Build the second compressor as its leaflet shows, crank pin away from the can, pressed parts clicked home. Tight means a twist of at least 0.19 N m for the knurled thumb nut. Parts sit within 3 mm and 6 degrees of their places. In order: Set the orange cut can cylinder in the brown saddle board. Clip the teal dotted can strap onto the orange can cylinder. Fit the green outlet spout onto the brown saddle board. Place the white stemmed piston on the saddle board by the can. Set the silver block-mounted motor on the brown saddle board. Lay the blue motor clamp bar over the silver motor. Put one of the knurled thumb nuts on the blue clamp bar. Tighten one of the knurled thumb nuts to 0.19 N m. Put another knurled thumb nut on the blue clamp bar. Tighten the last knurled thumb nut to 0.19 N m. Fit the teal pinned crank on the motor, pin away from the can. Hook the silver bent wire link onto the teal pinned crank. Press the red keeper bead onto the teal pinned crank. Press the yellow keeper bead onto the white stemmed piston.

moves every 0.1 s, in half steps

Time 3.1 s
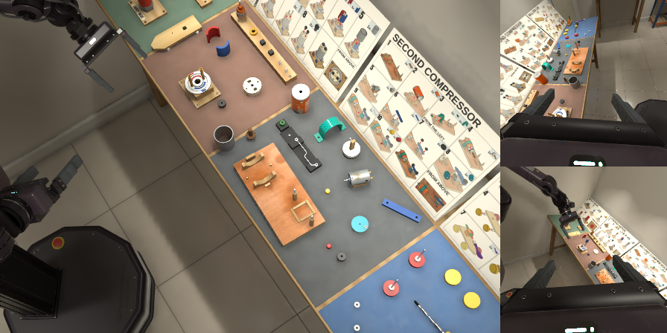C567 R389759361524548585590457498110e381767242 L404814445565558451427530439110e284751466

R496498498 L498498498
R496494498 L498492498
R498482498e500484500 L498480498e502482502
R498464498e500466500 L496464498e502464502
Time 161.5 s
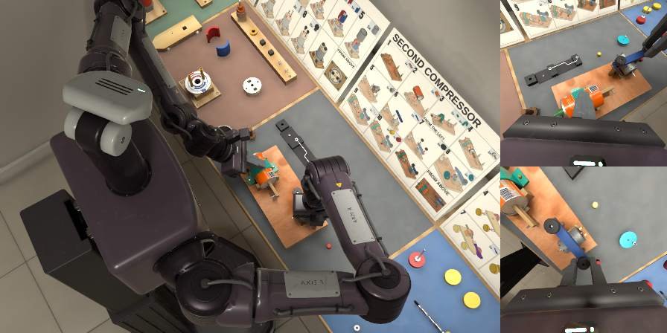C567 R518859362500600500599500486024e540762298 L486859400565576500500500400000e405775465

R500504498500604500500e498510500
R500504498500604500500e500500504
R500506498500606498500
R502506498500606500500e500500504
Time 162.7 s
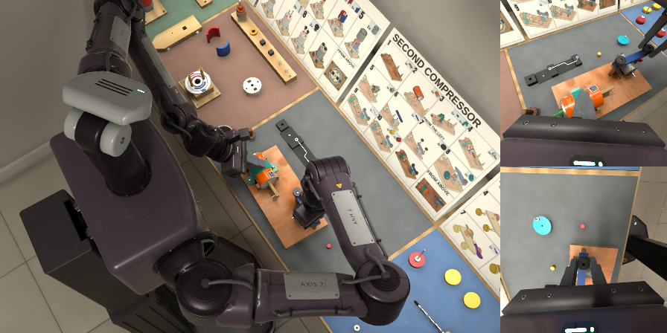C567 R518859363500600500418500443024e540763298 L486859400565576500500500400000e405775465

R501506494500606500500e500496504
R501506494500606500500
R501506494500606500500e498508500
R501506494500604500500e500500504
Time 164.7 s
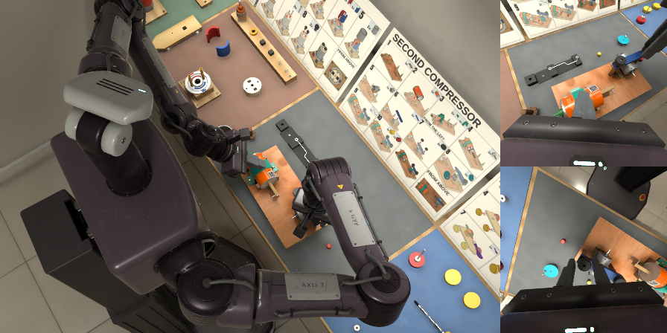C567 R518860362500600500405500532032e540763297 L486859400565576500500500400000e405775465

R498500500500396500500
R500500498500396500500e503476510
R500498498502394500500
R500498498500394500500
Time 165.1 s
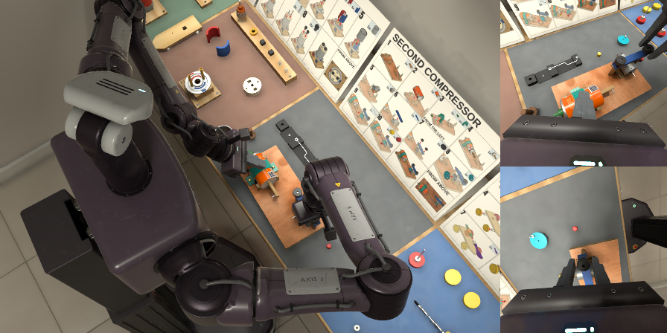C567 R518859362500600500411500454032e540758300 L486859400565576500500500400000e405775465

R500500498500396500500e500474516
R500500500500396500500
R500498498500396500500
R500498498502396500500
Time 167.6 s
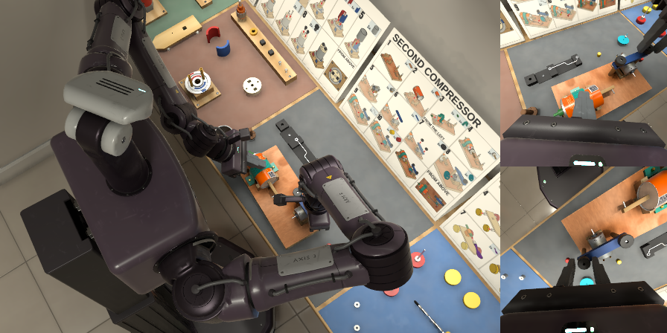C567 R518859362500600500491500600032e539742309 L486859400565576500500500400000e405775465

hold
R500500498500500500500
hold
hold
hold
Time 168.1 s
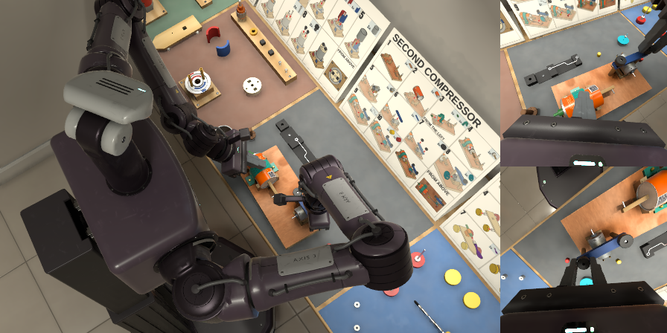C567 R518859362500600500491500600024e539742309 L486859400565576500500500400000e405775465

R500500496500508500500
R500500496500544500500
R498500498500584500500
R500500498500602500500
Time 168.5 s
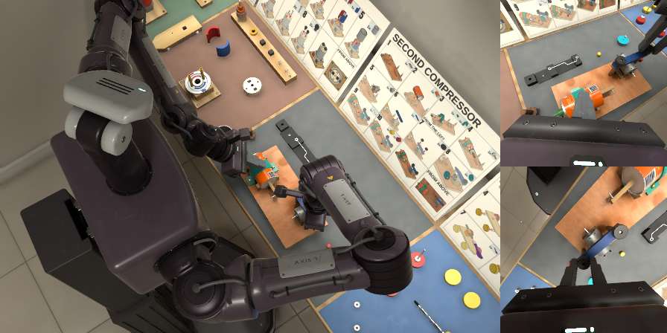C567 R518859362500600500515500599024e539744307 L486859400565576500500500400000e405775465

R500500498500606500500
R500500498500606500500e504526486
R500500498500606500500
R500500498500604500500
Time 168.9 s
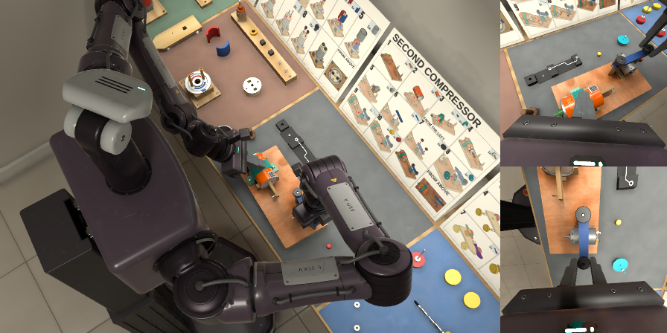C567 R518859362500600500588500548024e540750303 L486859400565576500500500400000e406774465

R500500498500604500500
R500500498500604500500e501520490
R500502498500604500500
R500502498500606500500
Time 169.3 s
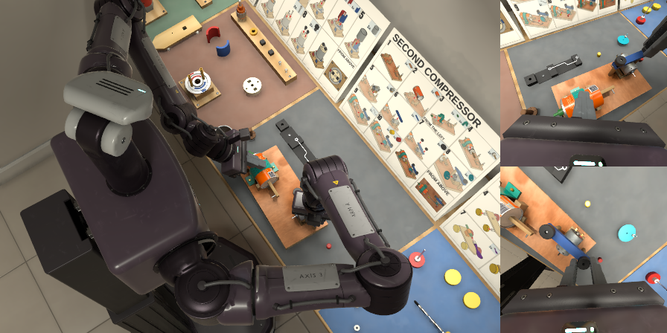C567 R518859362500600500596500470024e540756301 L486859400565576500500500400000e405775465

R500502498500606500500
R500502498500604500500e499520494
R500502498500604500500
R500502498500606500500
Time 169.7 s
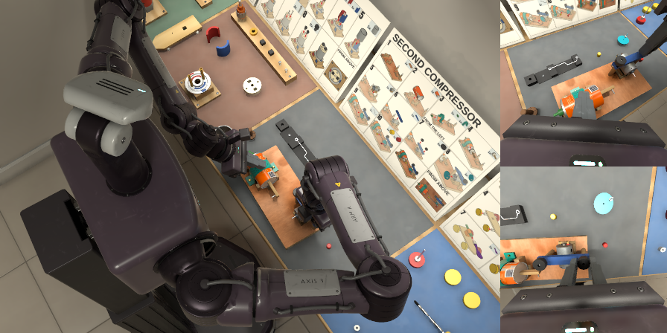C567 R518859362500600500544500410024e540761299 L486859400565576500500500400000e405775465

R500502498500606500500
R500502498500604500500e500502500
R500502496500604500500e502490502
R500502496500604500500
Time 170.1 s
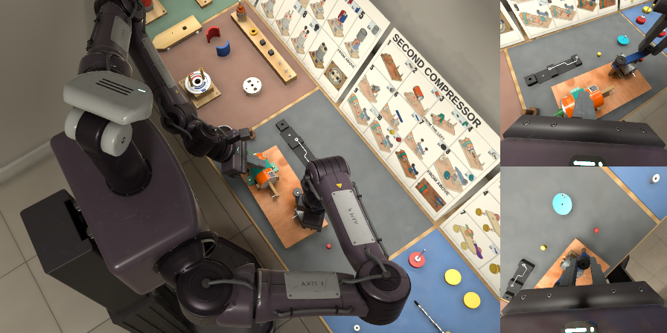C567 R518859362500600500465500406024e540762298 L486859400565576500500500400000e405775465

R500502496500604500500e500500502
R500502496500606500500
R500502496500604500500e500500500
R500502496500604500500e502490502
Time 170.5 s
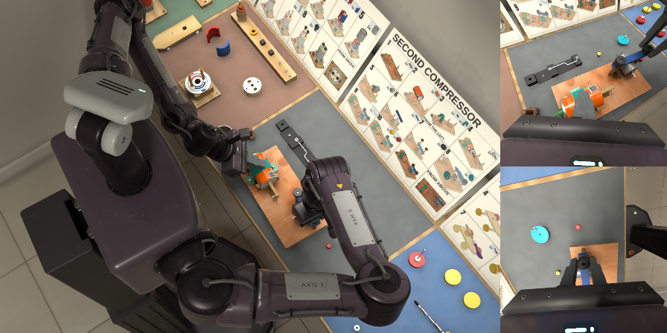C567 R518859362500600500408500460024e540763298 L486859400565576500500500400000e405775465

R500502496500606500500
R500502496500606500500e498510500
R500502496500604500500e500498504
R500502496500604500500
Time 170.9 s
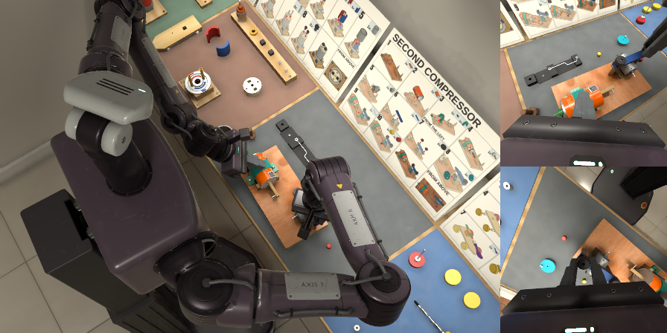C567 R518859362500600500408500539024e540763298 L486859400565576500500500400000e405775465

R500502496500598500500e498510498
R500502496500560500500
hold
R500502496500502500500
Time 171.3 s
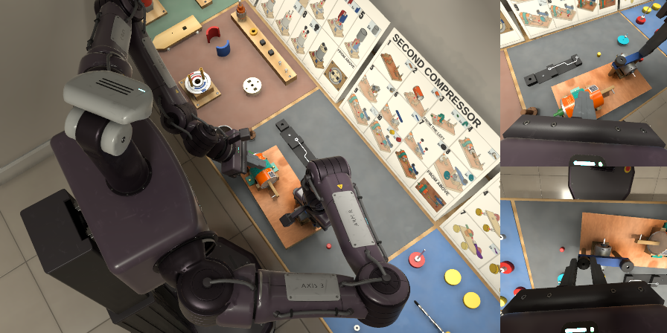C567 R518859362500600500436500577024e540764297 L486859400565576500500500400000e405775465

hold
R500502496500500500510
R500502496500500500508
hold
hold
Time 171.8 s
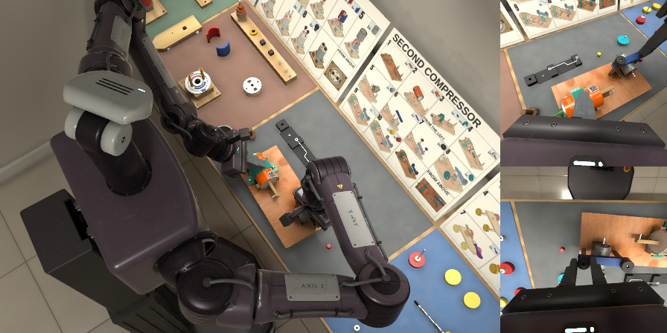C567 R518859362500600500437500577025e540764297 L486859400565576500500500400000e405775465

hold
hold
R498498500500490500500
R498498500500454500500
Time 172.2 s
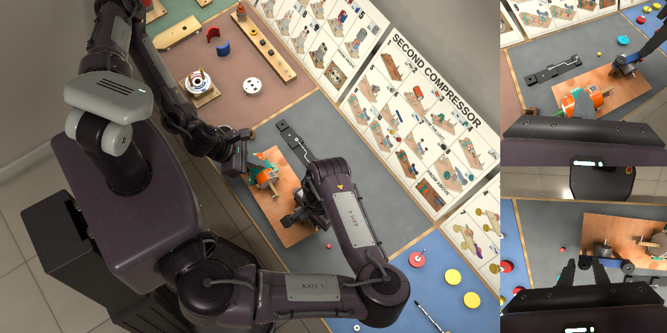C567 R518859362500600500430500572032e540764297 L486859400565576500500500400000e405775465

R498500500500414500500
R500500500500398500500e503478510
R500500500500396500500
R500500498500396500500
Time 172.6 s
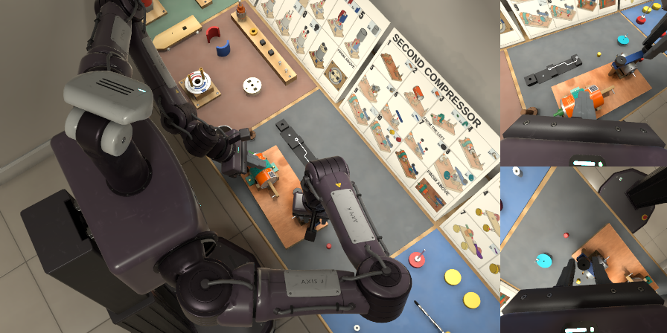C567 R518859362500600500400500503032e540760299 L486859400565576500500500400000e405775465

R500500498500394500500e501480512
R500498498500396500500
R498498500500396500500e500476514
R498500500500394500500
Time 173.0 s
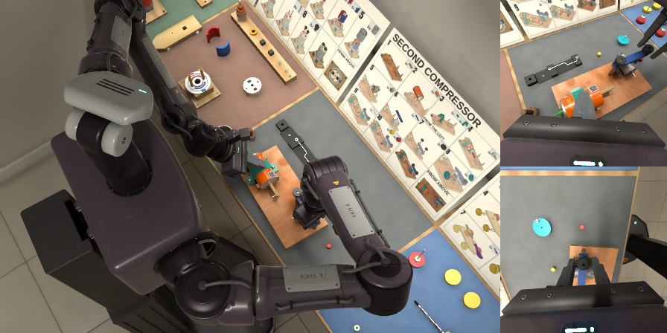C567 R518859362500600500429500429032e540755301 L486859400565576500500500400000e405775465

R500500498500394500500
R500498498500396500500e498476516
R500498498500396500500
R500500498500396500500e498470514
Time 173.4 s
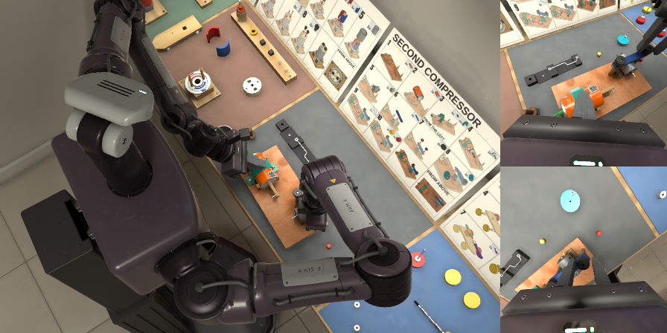C567 R518859362500600500492500400032e540750304 L486859400565576500500500400000e405776466

R500500498500396500500
R500500500500394500500
R500500498500394500500e500498502
R500500498500396500500
